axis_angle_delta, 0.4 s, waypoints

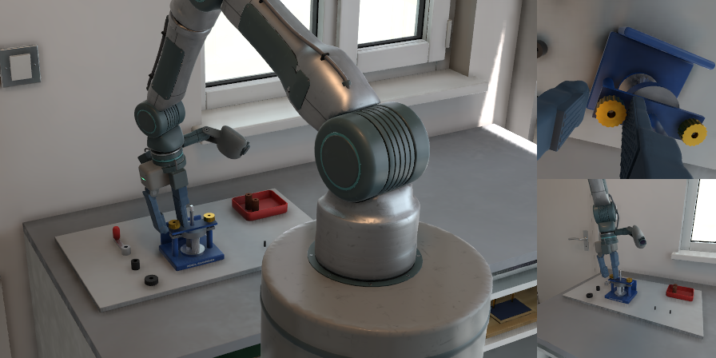R 609 67 107, 1 -14 -99, 7 -99 14, 33. Base. Camera -915 680 977, 80 -43 -43, -47 -88 1

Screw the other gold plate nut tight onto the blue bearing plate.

position: -0.3 0.2 0.1; rotation: -0.01 -0.02 -1.00 17.7; gripper: 1.4
base: 0.0 0.0 0.0
